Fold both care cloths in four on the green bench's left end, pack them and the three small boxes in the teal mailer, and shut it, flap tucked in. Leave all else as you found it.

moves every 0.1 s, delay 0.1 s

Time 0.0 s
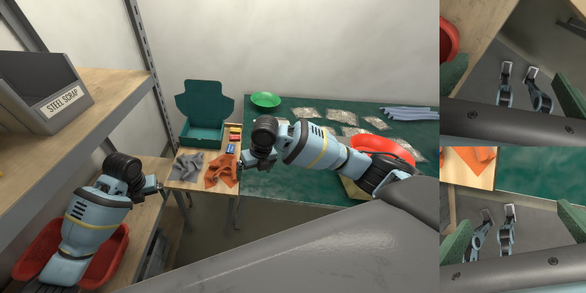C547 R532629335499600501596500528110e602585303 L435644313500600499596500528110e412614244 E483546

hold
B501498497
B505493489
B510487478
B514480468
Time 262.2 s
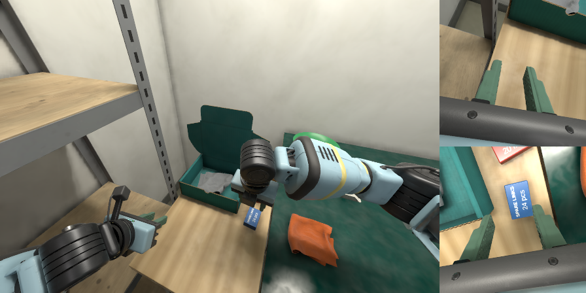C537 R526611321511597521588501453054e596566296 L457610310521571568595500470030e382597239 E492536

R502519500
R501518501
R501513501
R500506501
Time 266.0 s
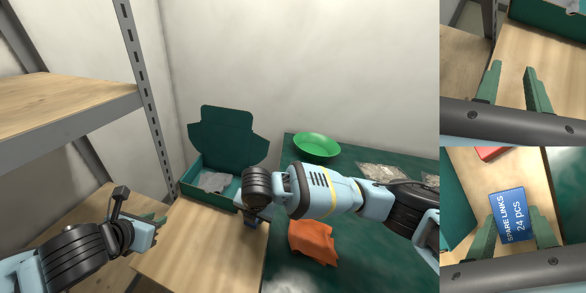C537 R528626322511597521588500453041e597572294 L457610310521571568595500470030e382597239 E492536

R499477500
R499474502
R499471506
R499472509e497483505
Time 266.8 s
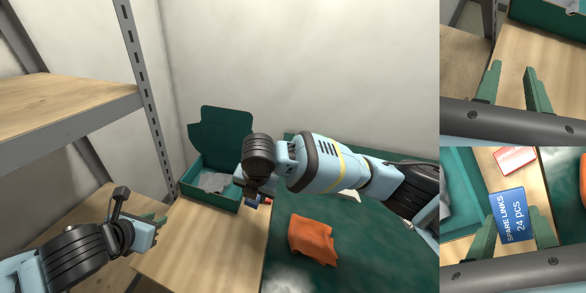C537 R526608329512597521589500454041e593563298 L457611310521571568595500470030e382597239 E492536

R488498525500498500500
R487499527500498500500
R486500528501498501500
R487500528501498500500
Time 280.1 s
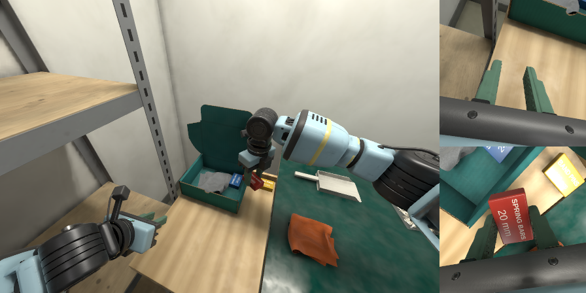C537 R527606343500600500586500551041e590558300 L457610310521571568596500470030e382597239 E492536

R487499502501517500500e490497503
R488499502501517500500
R488499503500517500500
R488500503500517500500
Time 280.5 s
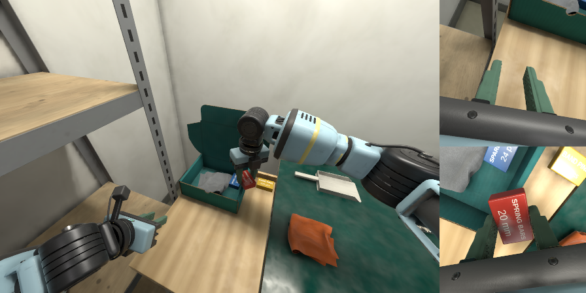C537 R521606344500600500596500526041e585558301 L457610310521571568595500470030e382597239 E492536

R487500502500517500500
R488501502500517500500
R488501502500517500500
R487503503500517500500
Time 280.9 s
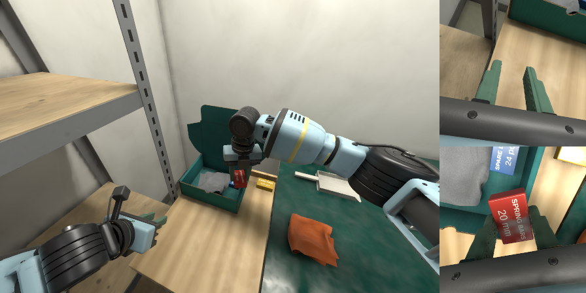C537 R516606345500600500600500500041e579559302 L457610310521571568596500470030e382597239 E492536

R487505503500517500500
R489506502501517500500
R491507502501516500500
R495509501500513500500e494501501
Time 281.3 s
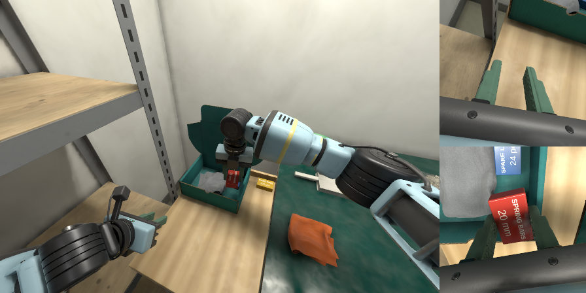C537 R511608346500600500597500477041e575560303 L457610310521571568596500470030e382597239 E492536

R498511501500509500500
R500514500500505500500
R500518499500502500500
R500518500500501500500
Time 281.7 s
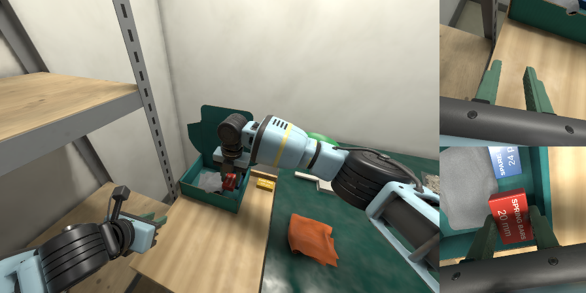C537 R510613346500600500593500462041e573562303 L457610310521571568595500470030e382597239 E492536

R500515500500501500500
R500513500
R500509500
R500504500
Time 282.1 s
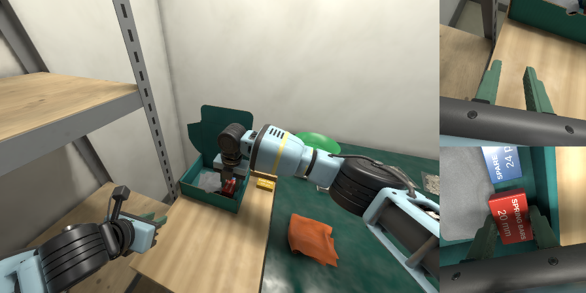C537 R510620346500600500592500461041e573566302 L457610310521571568595500470030e382597239 E492536

hold
hold
R501505500
R501510501
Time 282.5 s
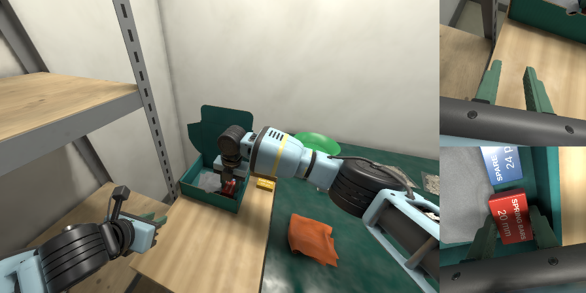C537 R510621346500600500592500461041e573566302 L457610310521571568595500470030e382597239 E492536

R501511501500501500500
R500510501
R500509501
R500507500
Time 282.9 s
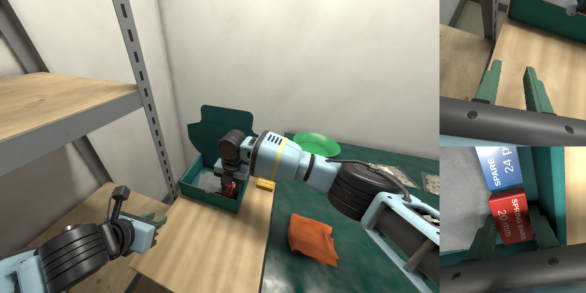C537 R510626347500600500592500460041e572569301 L457610310521571568595500470030e382597239 E492536

R500506500
R500506500
R500504500
hold
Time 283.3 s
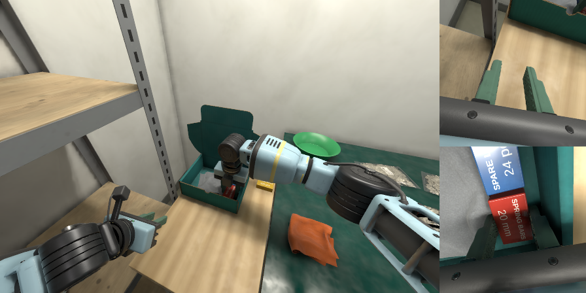C537 R510629347500600500592500460041e572570301 L457610310521571568595500470030e382597239 E492536

hold
R499500500500500500508
hold
R499499500
hold
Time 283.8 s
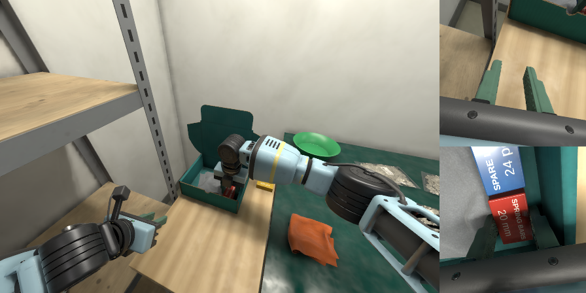C537 R510629347500600500592500460041e572570301 L457610310521571568595500470030e382597239 E492536

R500495500
R500490500
R500488500
R500487500
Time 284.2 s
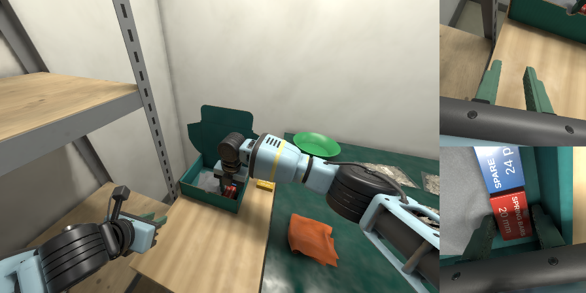C537 R510626347500600500592500460049e572569301 L457610310521571568595500470030e382597239 E492536

R500480500e502488503
R500473499e503484503
R500470498
R499472499
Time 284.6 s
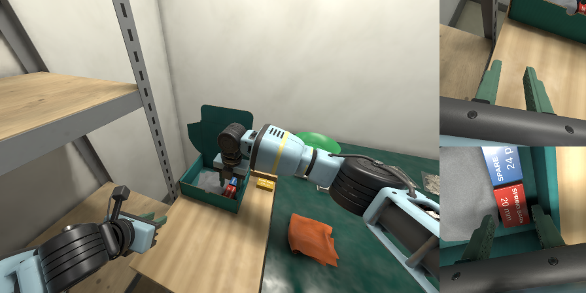C537 R510616346500600500592500461049e573563302 L457610310521571568595500470030e382597239 E492536

R500484499
R500494500
R500500500
hold
